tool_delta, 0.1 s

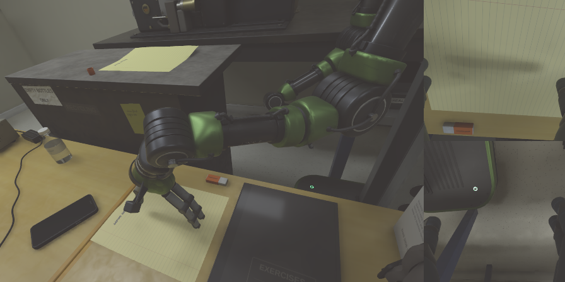R 286 631 745, 13 99 3, -90 10 43, 126, tips 0 -75 146, 12 74 147, -12 74 147. L -159 411 293, 0 100 0, -92 0 39, 126, tips 0 83 141, 12 -81 142, -12 -82 142. Camera 1219, -8 60 79, 99 13 0

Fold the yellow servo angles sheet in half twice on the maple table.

R500500500 L500500508500500500499t500505496i500494496m500494496
